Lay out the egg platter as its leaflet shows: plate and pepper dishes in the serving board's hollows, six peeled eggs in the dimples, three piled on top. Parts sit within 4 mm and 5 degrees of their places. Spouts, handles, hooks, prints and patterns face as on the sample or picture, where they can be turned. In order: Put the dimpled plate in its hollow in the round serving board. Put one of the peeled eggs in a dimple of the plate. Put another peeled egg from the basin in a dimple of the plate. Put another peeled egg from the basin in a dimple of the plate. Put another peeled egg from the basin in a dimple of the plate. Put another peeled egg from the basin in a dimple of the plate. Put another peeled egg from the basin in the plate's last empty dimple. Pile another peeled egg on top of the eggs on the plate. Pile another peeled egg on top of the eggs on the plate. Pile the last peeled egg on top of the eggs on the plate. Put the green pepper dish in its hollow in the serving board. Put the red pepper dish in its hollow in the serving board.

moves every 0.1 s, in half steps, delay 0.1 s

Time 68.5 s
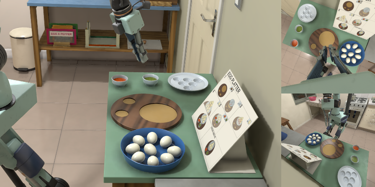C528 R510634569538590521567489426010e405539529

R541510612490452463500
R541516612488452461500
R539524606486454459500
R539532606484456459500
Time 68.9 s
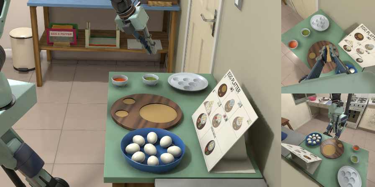C528 R519637593552580530582463456010e413542533

R534538594484462461500
R528540579486468465500
R525540569485470469500
R523544559485474469500
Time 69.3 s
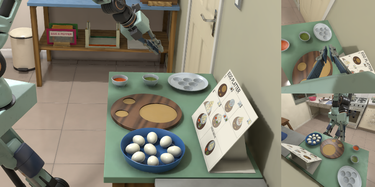C528 R527646615563568537576436488010e422548551

R522550551485476469500e489544616
R522550549483476467500e491552610
R526568545482478465500e490574624
R522590549480476461500e488604640
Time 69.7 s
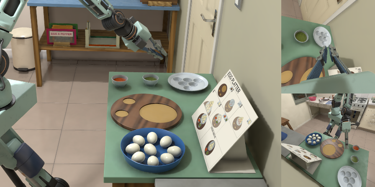C528 R531659626570558542560420510010e421560576

R518602543482478465500e490620630
R515602529485486475500
R509596514493494486500
R504580506498498494500
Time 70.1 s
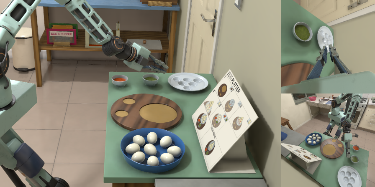C528 R534679634574550545543413525010e420579594

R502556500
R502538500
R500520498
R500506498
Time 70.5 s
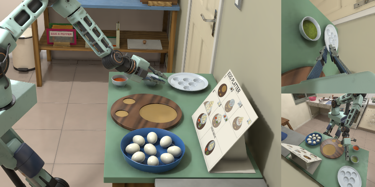C528 R534690634575549545542413525010e422591601

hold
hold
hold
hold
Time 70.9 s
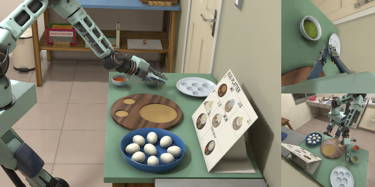C528 R534691634575549545542413525010e422592601

R506496498498510500500
R510494496498518500500
R516496495500520498500
R523500489502520498500
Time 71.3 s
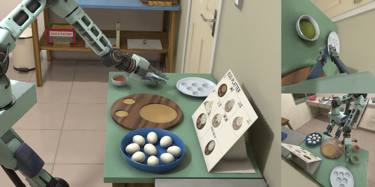C528 R536690633579549538544413522010e419592603

R518504495502512500500
R510506496
hold
R500504500
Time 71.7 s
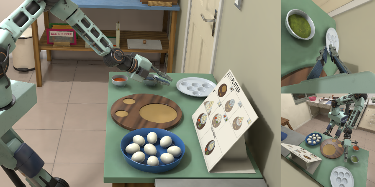C528 R539691632581549532545413518010e418596605

hold
R500500500
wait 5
R506506498
R514512497
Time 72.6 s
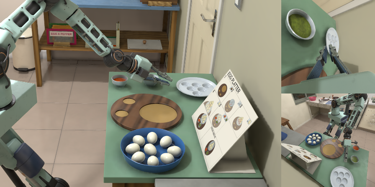C528 R540691632581548532545413518010e419597605

R524518493500502500500
R530520491
R530522491
R532522493
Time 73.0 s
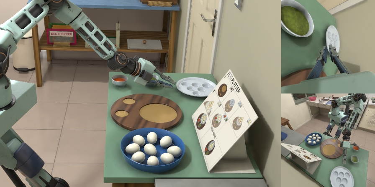C528 R544694631582548532545413518010e422600605

R528520501
R524516505498500500500
R516510505
R510506502
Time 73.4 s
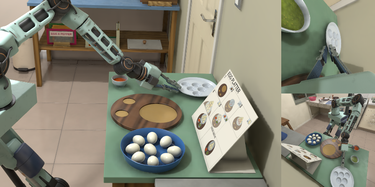C528 R551699630582549531545413518010e428606604

hold
R500500502
hold
hold
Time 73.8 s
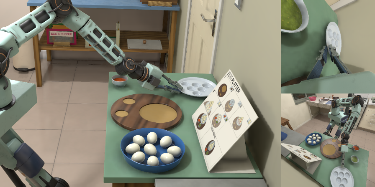C528 R552700631582549531545413518010e429607604

R500500500500500500490
hold
hold
hold
hold
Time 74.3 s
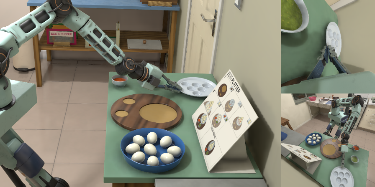C528 R552700631582549531545413519003e429607604

hold
R500500500502500500500
hold
hold
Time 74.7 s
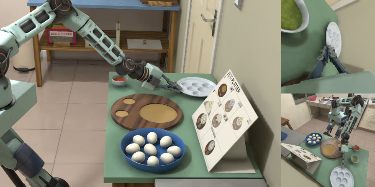C528 R552700631582548531545412519002e428607604

R500492500
R500482500502500500500
R500464500502500496500
R502452500502500494500
R502456502
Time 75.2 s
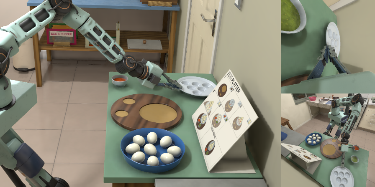C528 R552696631582549531545413519002e428604603

R500468500502500496500
hold
R500492500502500494500
R500498500
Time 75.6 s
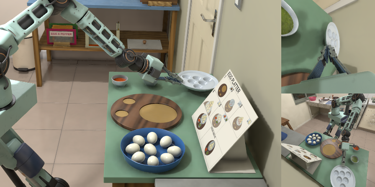C528 R552690631582547532544412518002e427599602

hold
hold
hold
R500498500502500496500
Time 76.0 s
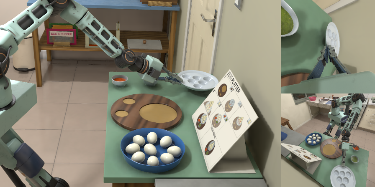C528 R552690631583547532543412518002e427600603

Re490512510
Re477524519
R500494500e467536526
Re463548530
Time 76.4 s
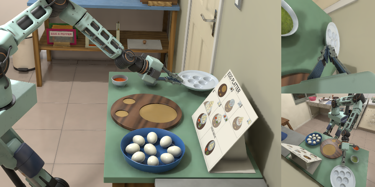C528 R552690631583546532543411518002e423604605

Re463550528
R500496502e463554526
Re463558524
Re463562522
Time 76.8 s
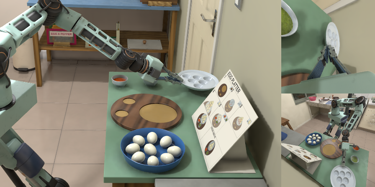C528 R552690631583546532543411518002e418610609

R498496500502500496500e463568520
Re467574517
hold
R500496500
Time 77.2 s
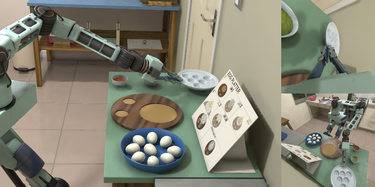C528 R552690631583546532543411518002e412622613

hold
R500496502
hold
R498490498500504498500
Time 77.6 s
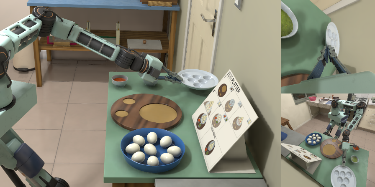C528 R552689631583546532543411517002e411623613

R496484494500514500500e467542511
R492480490500528504500e447576514
R489482487498536504500e474490505
R489482483500532500500e508412494
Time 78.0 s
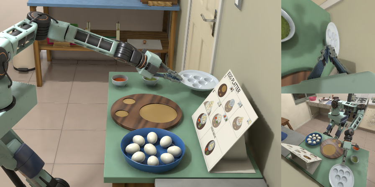C528 R551687629585550518548413513002e406628615

R491494480500524500500e543380476
R493506486500518502500e568384455
R490486502502516498500e570398449
R486478501502526492500e560432457
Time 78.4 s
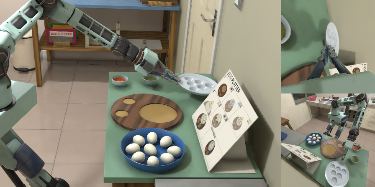C528 R549686626586550501550414504002e414605609

R480484493498536490500e533486482
R479494481498538490500e508522506
R475494479499536486500e495534516
R465496472499522488500e479518517
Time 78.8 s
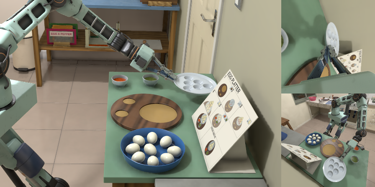C528 R544682624586545476544411491002e423597603

R458498466498508492500e461492514
R446494453e448472510
R434496447e440466507
R425498438e430468507
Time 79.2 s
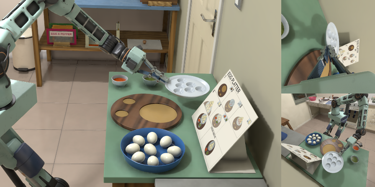C528 R533683616586542471541409488002e416596606

R421496434e428472507
R421500434e430478505
R423504436e434486503
R432510445e444500505
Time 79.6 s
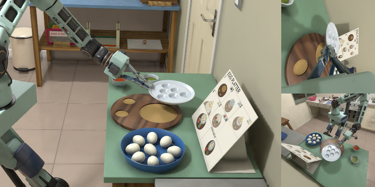C528 R516683602586542471541409488002e401588606

R444518455
R461526468
R477530479498502498500e502514506
R488526489e516508503
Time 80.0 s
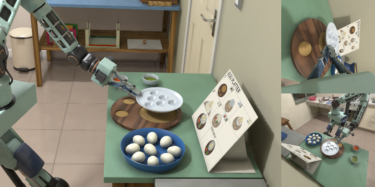C528 R505688594586542470541409489002e390589608

R496516494e508510504
Re496512506
hold
hold
